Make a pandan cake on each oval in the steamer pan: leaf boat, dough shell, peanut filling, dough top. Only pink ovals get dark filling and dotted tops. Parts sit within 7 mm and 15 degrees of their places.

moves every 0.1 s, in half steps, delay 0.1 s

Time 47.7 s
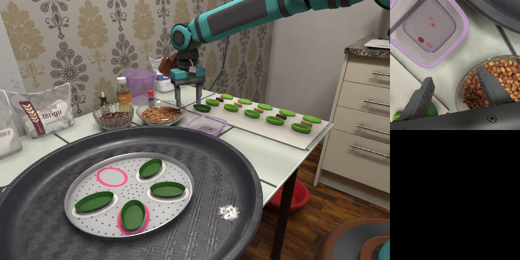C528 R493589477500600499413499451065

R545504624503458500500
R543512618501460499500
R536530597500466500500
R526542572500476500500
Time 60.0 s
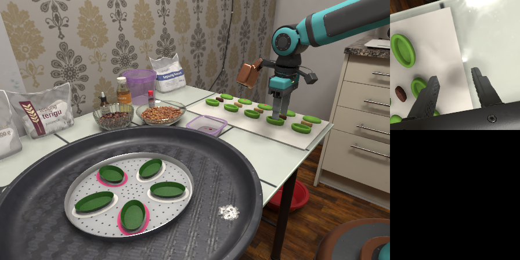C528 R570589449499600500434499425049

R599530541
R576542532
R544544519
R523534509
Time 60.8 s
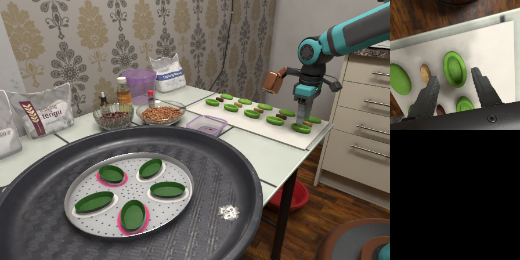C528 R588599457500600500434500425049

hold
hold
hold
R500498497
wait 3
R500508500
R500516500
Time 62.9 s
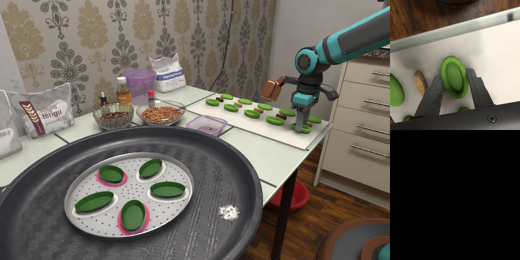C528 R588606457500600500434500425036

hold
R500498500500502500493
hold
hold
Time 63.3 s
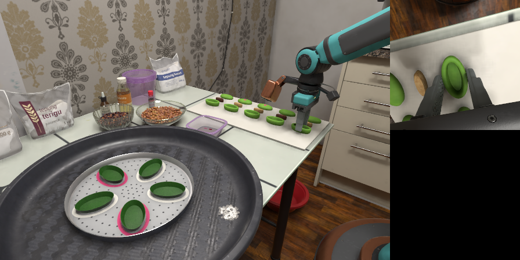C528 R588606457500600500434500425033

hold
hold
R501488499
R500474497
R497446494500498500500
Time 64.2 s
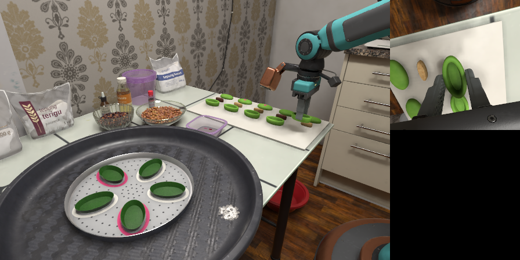C528 R583591453500600500437500423031

R403468427500482500500
R395488421500482500500
R390496420499482501500
R390500420499480501500
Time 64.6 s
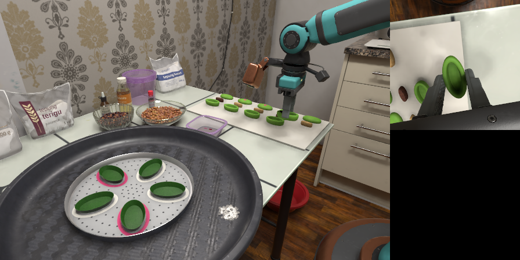C528 R565587440501600501445501416031

R393500420499480501500
R393500420499480501500
R393500420499482501500
R390500420499480501500
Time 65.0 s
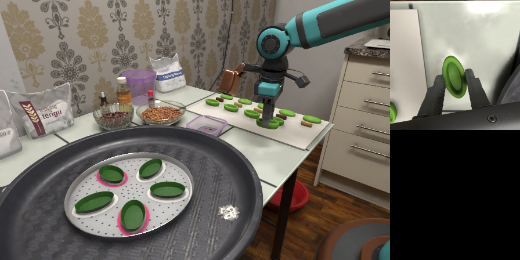C528 R546587426501600500456501410031

R390498420499480501500
R390500420499480501500
R392500421499482501500
R392500421499482501500
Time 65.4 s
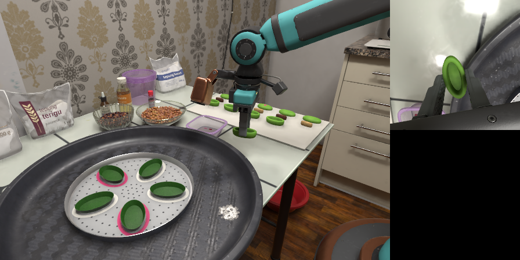C528 R526587412501600501467501406031

R392498421499480501500
R393498420499480501500
R393500420499480501500
R392502421499480501500
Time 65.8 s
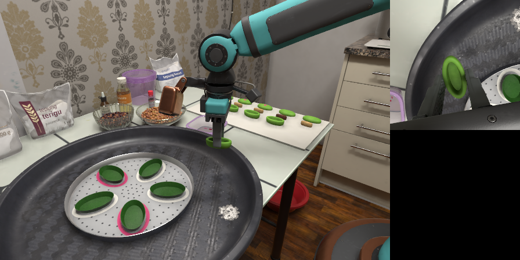C528 R507587399501600501479501402031

R392506421499480501500
R393514423499482501500
R399524425499482501500
R416538440499486501500
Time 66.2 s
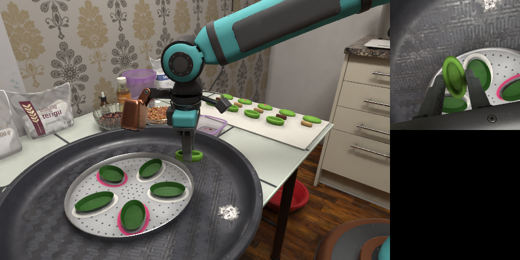C528 R488589385501600500490501400031

R437548456499488501500
R463546474
R483536489
R497518497
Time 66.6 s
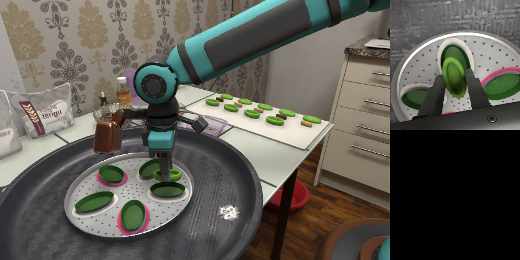C528 R479597379501600500495500400031

R501506499
hold
hold
hold
hold
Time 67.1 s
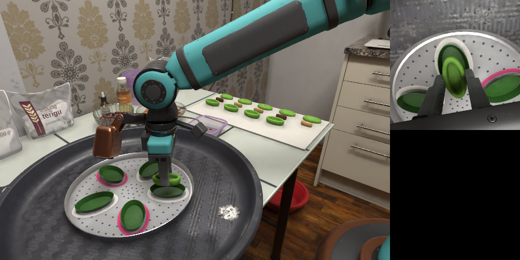C528 R479598379500600500495500400031

hold
R503498503
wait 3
R503508500
R504520501501502501500
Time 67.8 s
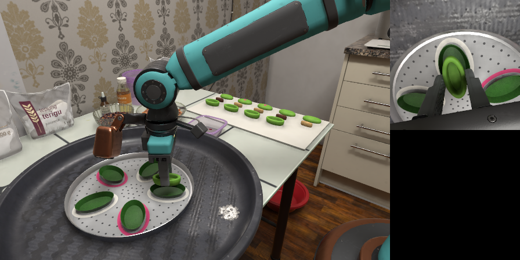C528 R479598379500600500495500400031

R504528501
R504528501
R503520500
R503514500
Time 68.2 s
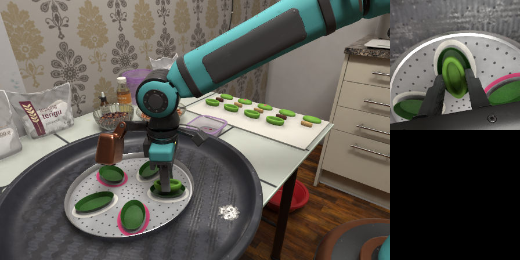C528 R479604379500600501494500400031

hold
R503500500500500500518
hold
hold
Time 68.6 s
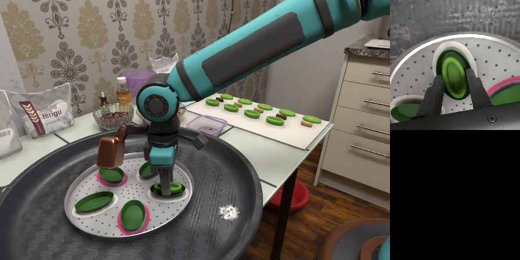C528 R480605379500600501494501400049

hold
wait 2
R501486501
R503470503
R510444510500502500500
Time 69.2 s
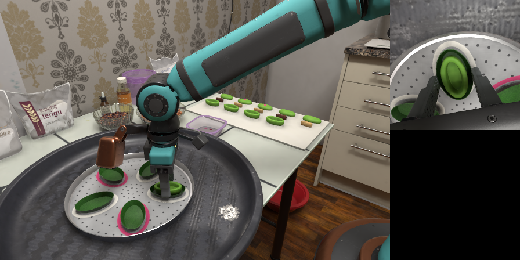C528 R479603379500600501494501400049

R522428520500504500500
R545426546500510500500
R570438571500514500500
R587460591500518500500
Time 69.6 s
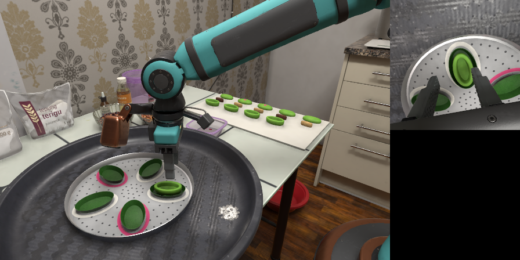C528 R486592386500600500489500401049

R595478597500518500500
R597492599500518500500
R598496600500518500500
R597498601500518500500
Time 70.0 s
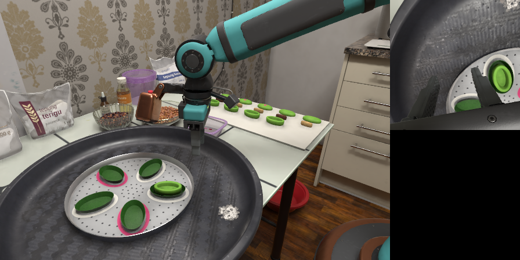C528 R503589403500600500478500402049

R597498601500518500500
R598500600501518499500
R598498600501520499500
R598500600501520499500
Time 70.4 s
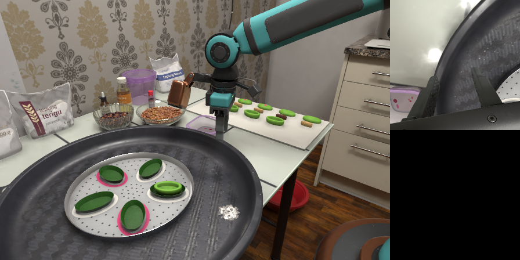C528 R520589420500600499468499405049

R595498600501520499500
R595500600501518499500
R597498601501518499500
R598498600503518500500
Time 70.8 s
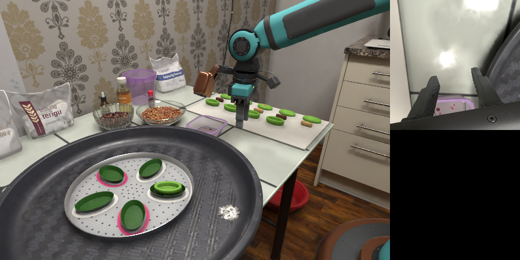C528 R536589438500600499457499410049

R598500600503518500500
R597500599501518499500
R597500601501518499500
R595504600501518499500
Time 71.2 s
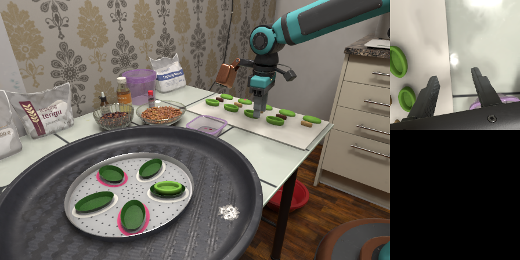C528 R553589455499600499447499415049

R592514597501518499500
R578530580501516499500
R560544561501512499500
R536546537
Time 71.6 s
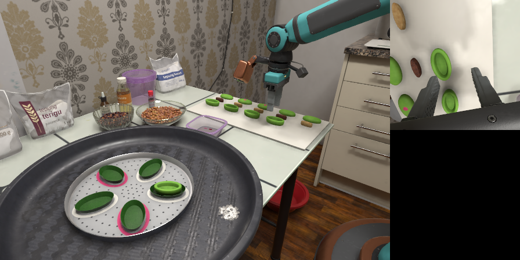C528 R568593470499600499438499421049

R518536519
R507520504
R501508499
hold
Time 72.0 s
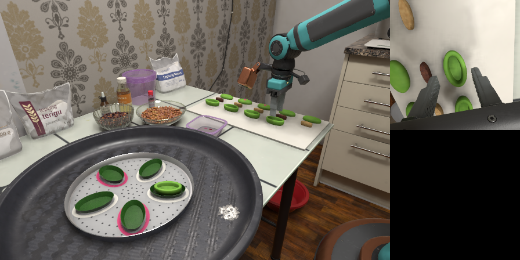C528 R570598473500600500438499422049

hold
R501498499
hold
hold
R500498497
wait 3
R500506497
R500516497
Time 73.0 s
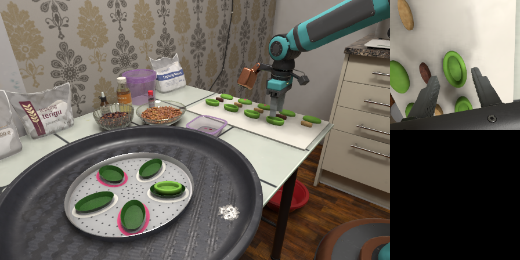C528 R570599473500600500438500422049

R500526497
R500528497
R500524497
R501518499501500499493
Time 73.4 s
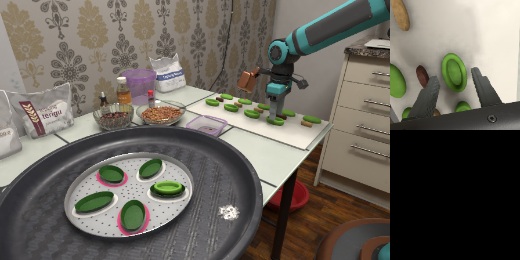C528 R570603472500600500438500422049

R501510499
R501504499
hold
hold
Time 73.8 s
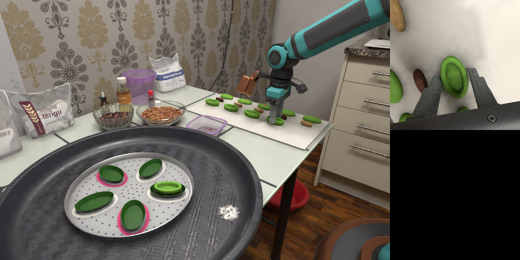C528 R570605472500600500438500422042

R500498497500500500492
hold
hold
R500498500
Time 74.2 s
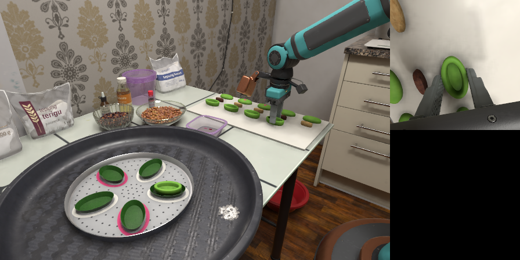C528 R570605472500600500438500422035

R500498500500500500493
hold
hold
hold
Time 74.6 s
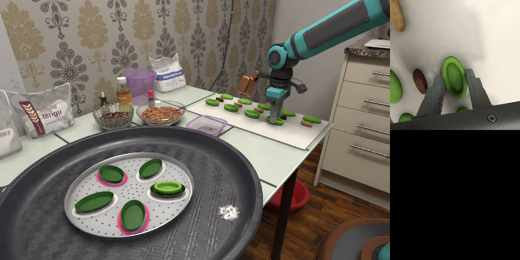C528 R570605472500600500438500422032

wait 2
R501488499
R500474497500500503500
R497446494
R492424486500502500500
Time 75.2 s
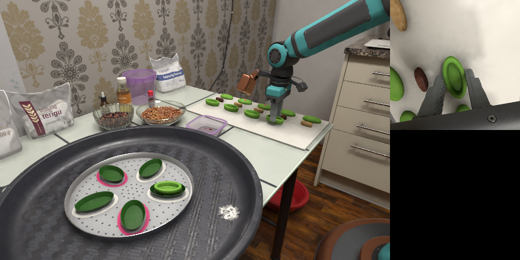C528 R569602472499600500438500422031

R472414466500506500500
R450420443500510500500
R429444421500514500500
R417466410500514500500
